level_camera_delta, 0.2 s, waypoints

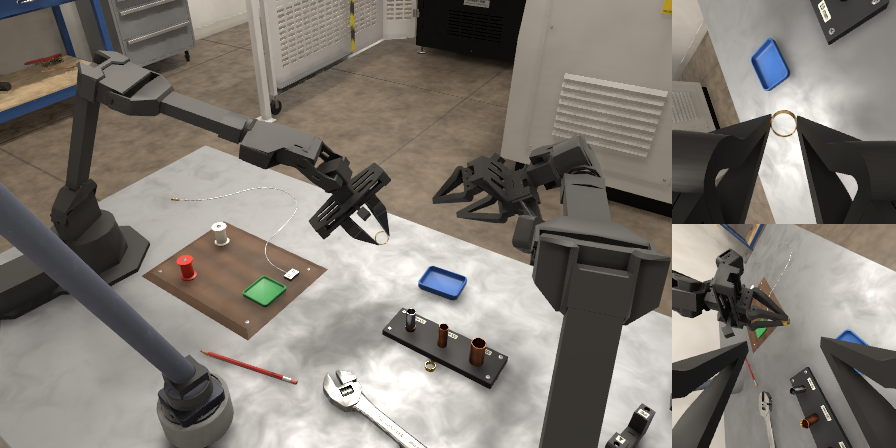R 162 494 718, -74 59 33, 67 66 34, 66. L 49 576 763, 54 84 7, -77 52 -36, 23. Camera 679, -3 58 81, 100 5 0

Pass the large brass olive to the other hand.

R500500500500500500499 L499492495514508500496
